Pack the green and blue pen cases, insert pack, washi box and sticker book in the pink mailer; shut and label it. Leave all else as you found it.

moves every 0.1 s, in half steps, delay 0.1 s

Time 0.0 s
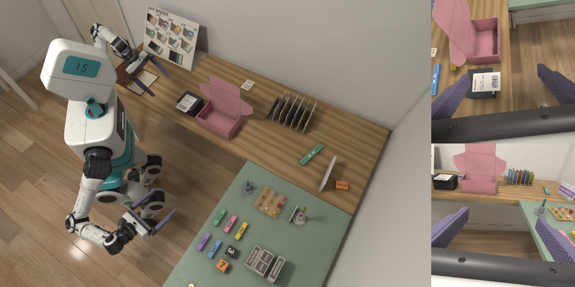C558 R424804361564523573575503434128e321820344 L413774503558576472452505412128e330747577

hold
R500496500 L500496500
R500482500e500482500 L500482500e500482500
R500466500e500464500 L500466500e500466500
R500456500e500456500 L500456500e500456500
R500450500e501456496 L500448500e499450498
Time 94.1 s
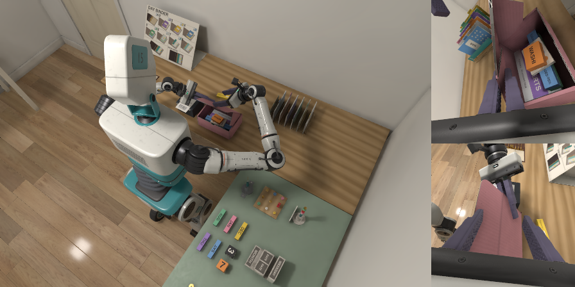C558 R485787486437564543556500583075e540767386 L478815504586551490455562435008e348798496

R493570492
R504570505
R512566517
R515554522
R517540522 L501500502499500498522
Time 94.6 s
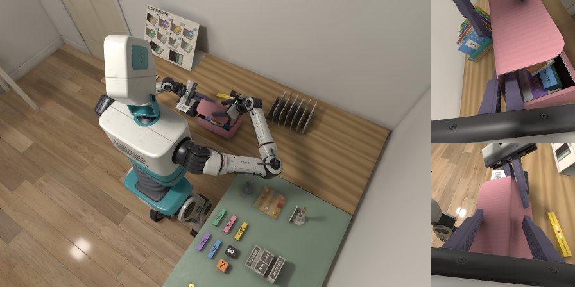C558 R484805485436564543556500583075e537774382 L477815504585551489455562435008e348798496

R511524513
hold
R501500502
hold
hold
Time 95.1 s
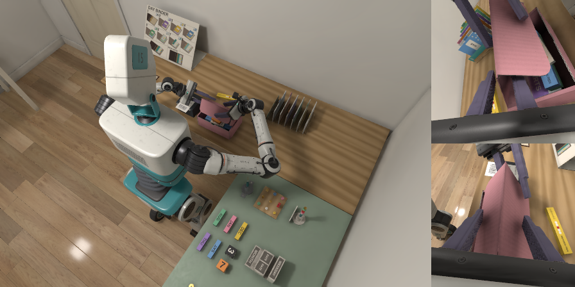C558 R486810488437564543556500583075e536776384 L478815504586550489456562435030e348798496

hold
L480488502
L458474505
L433460508
L419450509498500501500
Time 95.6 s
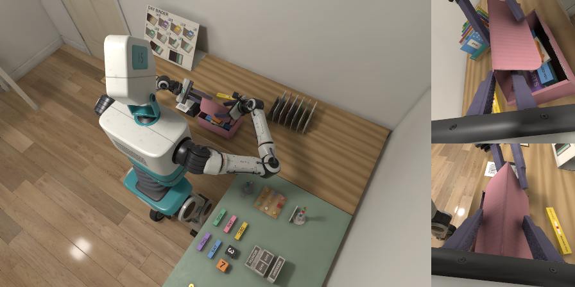C558 R486810488437564543556500583076e536776384 L471811505586550489456562435030e344796496

L421440508492496500500
R500502500 L431436507485494500500
R500512500500498500500 L455438504477490499500
R499522498500494500500 L479440500470486499503
R501528497 L491444499466484500500
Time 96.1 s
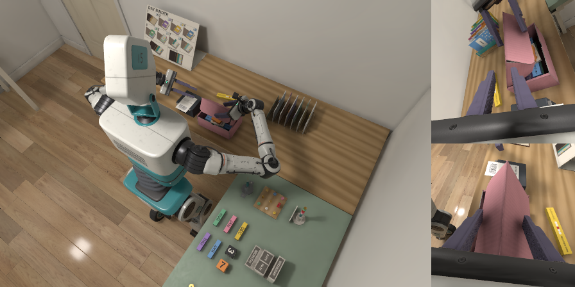C558 R486811488436564543555500583076e536776384 L453795507587549489461552424030e325783497

R501530497 L492446500466484500500
R498530494497498499500 L491448499466484500500
R495530489 L492450500468484499500
R491526486 L492452500468484499500
R488524481 L491452499466484500500
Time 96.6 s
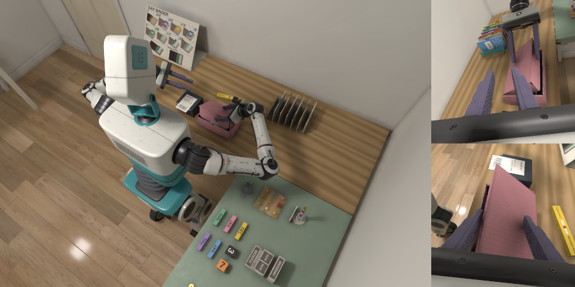C558 R485817486435564541553499585076e535778384 L451780506588545488474525407033e323778499

R486522475 L489454499466484500500
R483520472 L487456500468484499503
R483516472 L484458501468484499500
R483516472 L482460502466484500500e484484495
R483516474 L482464502466484500500
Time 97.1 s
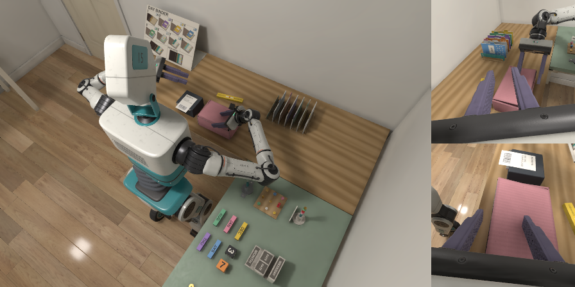C558 R481822479436565541553500585075e535779378 L447768506590542488490494401036e320772500

R487516479 L479466500468484499500
R492510488 L473470502468484499500
L469478501466486498500
R500502500500500500500 L463486503466486498500
L457496503466486500500e479530460
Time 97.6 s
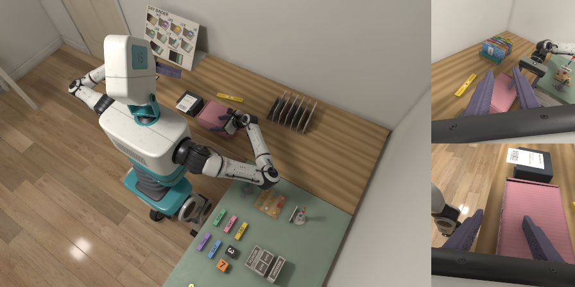C558 R478825476435564541553500585075e535779374 L439760507592537489504463407036e313766496

L451512503466488500500e488560449
L449526505466488498500
L453540504466488498500
L461550502466490500500
L467554502465490501500
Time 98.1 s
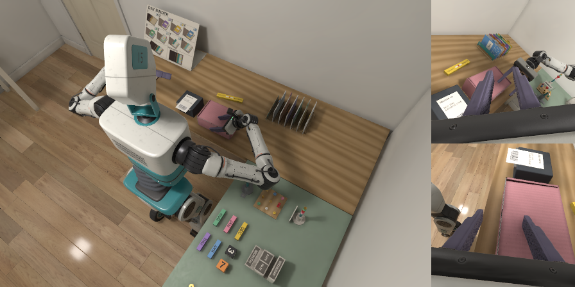C558 R478825476435564541553499585075e535779374 L426766508594532489514435426036e309781480

L473556502465490501500
L478560503465492501500
L480562502465492501500
L482564502465492501500
L481564500465492501500
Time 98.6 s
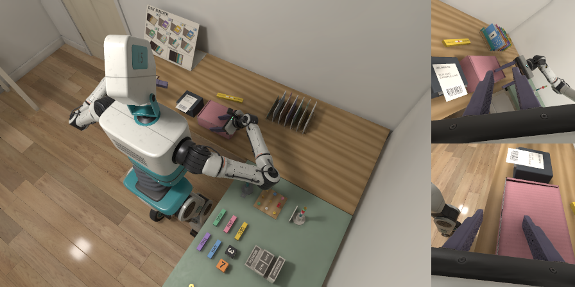C558 R478825476435564541553499585075e535779374 L419782508595528487519413454036e309790465

L484566501465492501500
L486566502465492501500
L488568502465492501500
L487568500465492501500
L489568499464492499500
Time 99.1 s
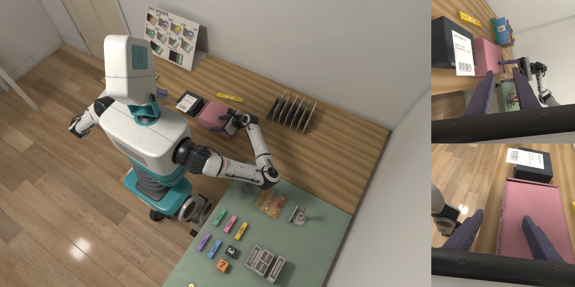C558 R478825476435564541553499585075e535779374 L415800508596522486521403488036e310793456

L490572501466492500500
L490572503466492500500
L492570502466492500500
L494558502471492501500
L494542502479494500500
